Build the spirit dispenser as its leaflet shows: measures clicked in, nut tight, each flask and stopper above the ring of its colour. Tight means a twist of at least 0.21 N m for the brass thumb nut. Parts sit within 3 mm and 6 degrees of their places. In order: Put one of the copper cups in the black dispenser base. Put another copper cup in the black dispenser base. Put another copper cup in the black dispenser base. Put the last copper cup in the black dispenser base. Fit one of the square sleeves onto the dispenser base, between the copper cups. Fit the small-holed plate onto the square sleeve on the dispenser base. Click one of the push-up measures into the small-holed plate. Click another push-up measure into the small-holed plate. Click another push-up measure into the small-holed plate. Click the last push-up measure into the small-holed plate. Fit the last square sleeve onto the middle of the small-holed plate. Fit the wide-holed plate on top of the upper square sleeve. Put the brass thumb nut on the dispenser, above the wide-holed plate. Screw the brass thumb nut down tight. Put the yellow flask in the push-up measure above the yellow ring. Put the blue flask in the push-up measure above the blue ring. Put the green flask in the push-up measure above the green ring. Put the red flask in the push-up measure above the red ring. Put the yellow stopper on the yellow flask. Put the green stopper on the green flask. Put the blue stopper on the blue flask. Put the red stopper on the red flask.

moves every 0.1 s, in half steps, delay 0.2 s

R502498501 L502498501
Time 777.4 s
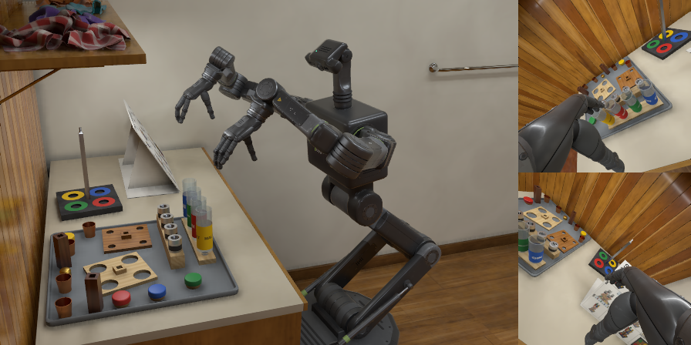C522 R445636716500600500409500458096t515488623i521606624m504606625r487607622l472604602e474625795 L484642629500600500590500543096t515512623i521394624m504394625r487393622l472396602e560622588

hold
Ri501500500r500489501l500498501
Ri502500500m501500500r500458494l502476507
Ri502500500m502500500r502437467l506446496
Rm502500500r503450448l507439468
Rl505462455
Rl501489465
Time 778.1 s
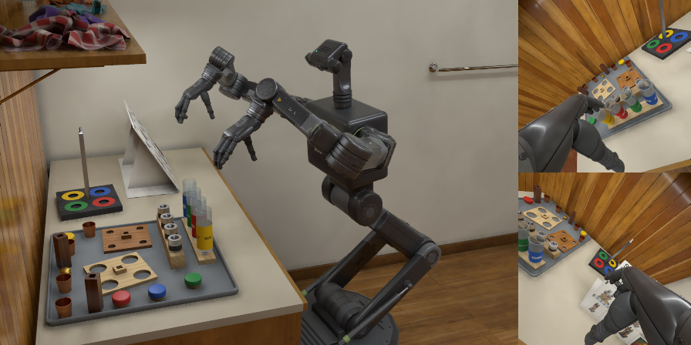C522 R445636716500600500409500458096t515488623i523605624m505606625r488562613l474576609e474625795 L484642629500600500590500543096t515512623i521394624m504394625r487393622l472396602e560622588

Rl500500486
Rr500500495l501500495
R504498497498500499500l501501497
R511496488493500496500r500501497l500501497
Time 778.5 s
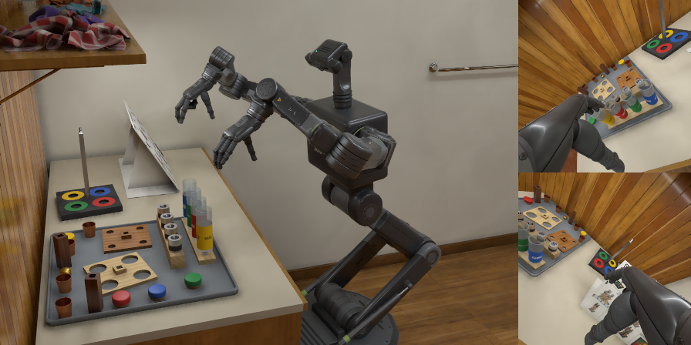C522 R445636716500600500409500458096t515488623i523606624m506606625r490540571l478538563e474625795 L484642629500600500590500543096t515512623i521394624m504394625r487393622l472396602e560622588

R521494472481498488500l500501499e503498499
R534492454468496479500e503498504
R548484439455498469500e505500507
R565472425445498459500e504498504
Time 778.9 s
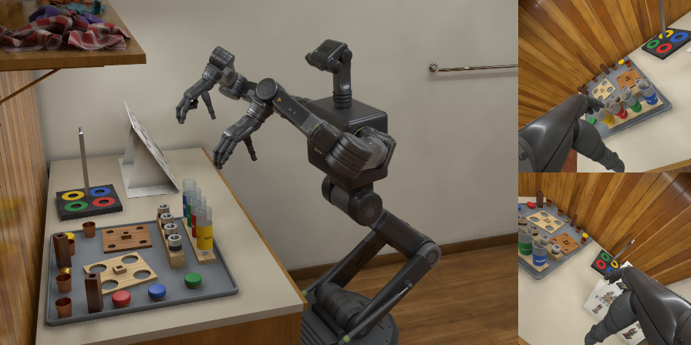C522 R447636713504600495410501457096t515488623i523606624m506606625r490540566l479539560e474625795 L484642629500600500590500543096t515512623i521394624m504394625r487393622l472396602e560622588

R576454420438500446500e504502506
R583432419431504432500e504502506 L503498499
R585410424427506418500e506502510
R579388437428508408500e507500513 Le500496500
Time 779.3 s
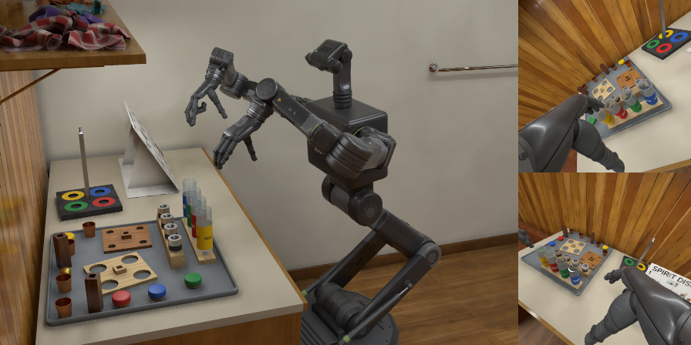C522 R459631698529587461412510454096t515488623i523606624m506606625r490540566l479539560e475625797 L484642629500600500590500543096t515512623i521394624m504394625r487393622l472396602e560622588

R564372454430510400500e507500513 Le498500499
R541362472434510395500e506502510
R520362488441508394500e504504509
R499372502448506400500e504504509
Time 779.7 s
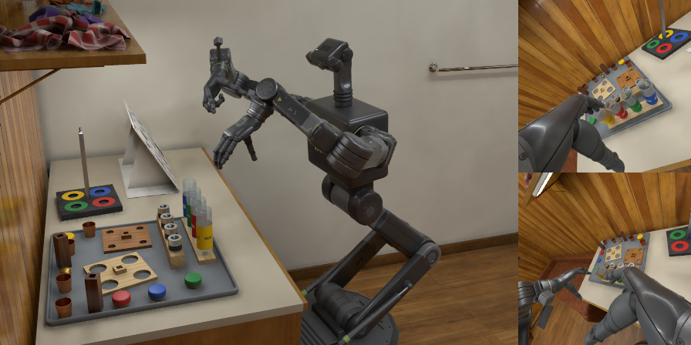C522 R476608683563530428423537447096t515488623i523606624m506606625r490540566l479539560e476625798 L484642629500600500590500543096t515512623i521394624m504394625r487393622l472396602e560622588

R483386512456506406500e504504509
R474408516463504418500e504502506
R471430517469502433500e504502506
R475450514478502451500e504500506
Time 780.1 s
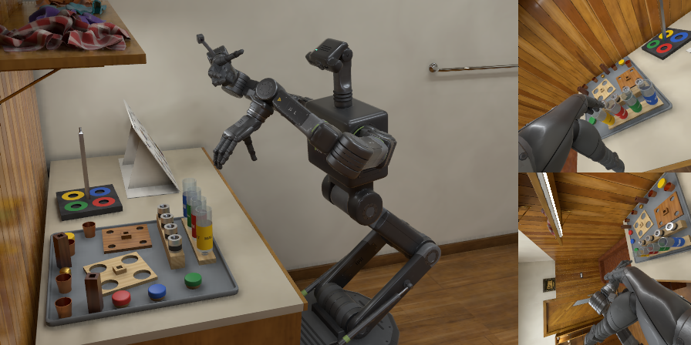C522 R477580682555459427454558433096t515488623i523606624m506606625r490540566l479539560e477625800 L484642629500600500590500543096t515512623i521394624m504394625r487393622l472396602e560622588

R484472510488502470500
R495486506494500486500
hold
hold
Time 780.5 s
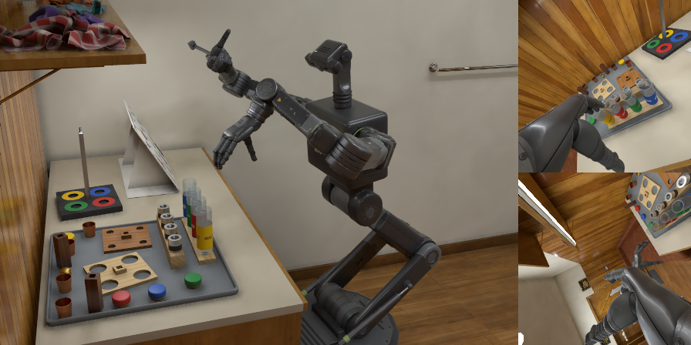C522 R470568685534432435475560424096t515488623i523606624m506606625r490540566l479539560e478625801 L484642629500600500590500543096t515512623i521394624m504394625r487393622l472396602e560623588

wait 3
R505496498
R507496499
hold
hold
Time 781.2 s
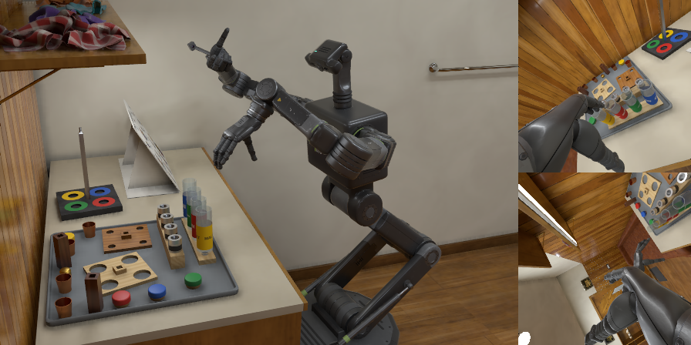C522 R470568685533430436477560423096t515488623i523606624m506606625r490540566l479539560e477625801 L484642629500600500590500543096t515512623i521394624m504394625r487393622l472396602e560622588

hold
R502496501
R499492502498500495500
R496486503494500486500
R491478504490500475500
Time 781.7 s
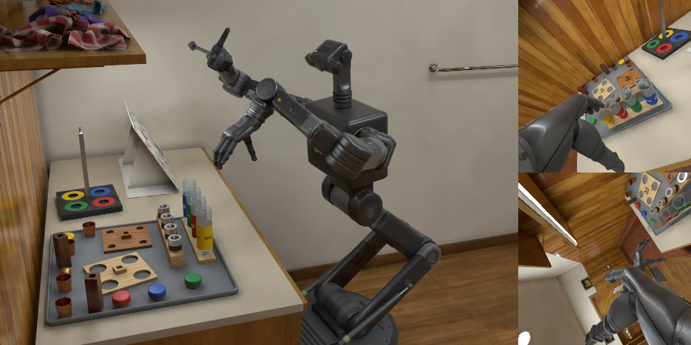C522 R470568685533430436477560423096t515488623i523606624m506606625r490540566l479539560e478625801 L484642629500600500590500543096t515512623i521394624m504394625r487393622l472396602e560622588

R485468508485498463500
R476462512479496453500
R467458517474496440500
R456460520471494429500
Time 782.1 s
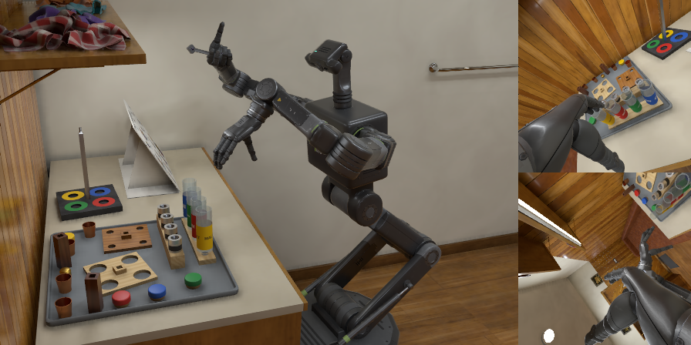C522 R467562687518420442489557418096t515488623i523606624m506606625r490540566l479539560e477624801 L484642629500600500590500543096t515512623i521394624m504394625r487393622l472396602e560622588

R447464525467492419500
R437474527464490412500
R428484531459490403500
R421502532456488397500e496504491
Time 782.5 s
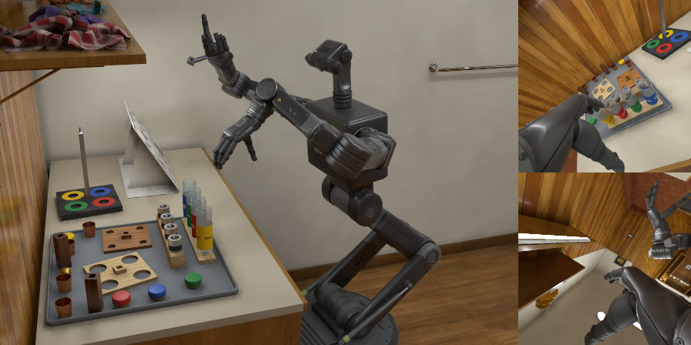C522 R456555692476411460518536409096t515488623i523606624m506606625r490540566l479539560e477625800 L484642629500600500590500543096t515512623i521394624m504394625r487393622l472396602e560622588

R421522532451488393500e495504493
R424542531447488388500e494506495
R430562528448490386500e493508492
R433582527447494384500e492510489
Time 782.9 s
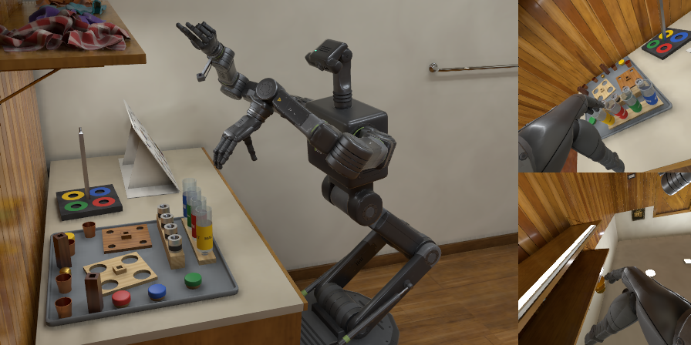C522 R437558699422440480535486407096t515488623i523606624m506606625r490540566l479539560e476626799 L484642629500600500590500543096t515512623i521394624m504394625r487393622l472396602e560622588

R444600528448500386500e496506496
R454620533449508383500e499504502
R468634542457518384500e502502505
R482638549468524390500e505498512
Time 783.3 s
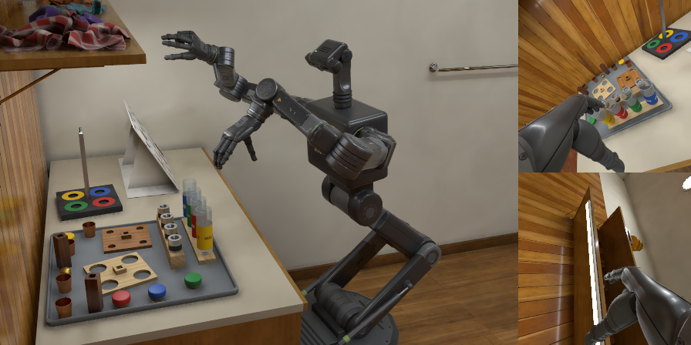C522 R423578705401509487504435424096t515488623i523606624m506606625r490541567l479539560e475628797 L484642629500600500590500543096t515512623i521394624m504394625r487393622l472396602e560622588

R496634556479526400500e511494519
R511620559489524411500e513494522 Le498498499
R522606558495522421500e513494522 Le498500499
R530592556499520430500e514496521 Le496502498
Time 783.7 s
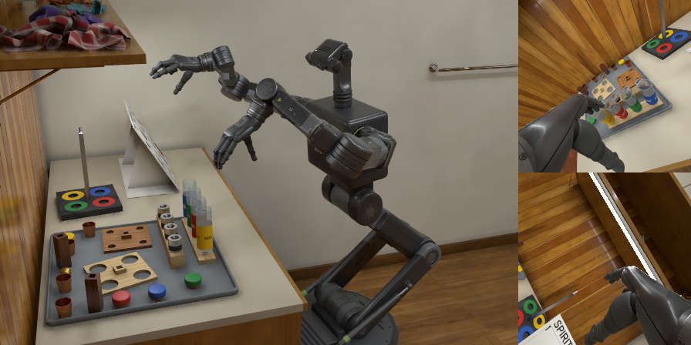C522 R421608715431572492445440442096t515488623i523606624m506606625r490541567l479539560e476628800 L484642629500600500590500543096t515512623i521394624m504394625r487393622l472396602e560622588

R537574552502518438500e513496518
R539560547503514445500e513496518
R539546542502510452500e513496518
R537536534502508461500e511498514
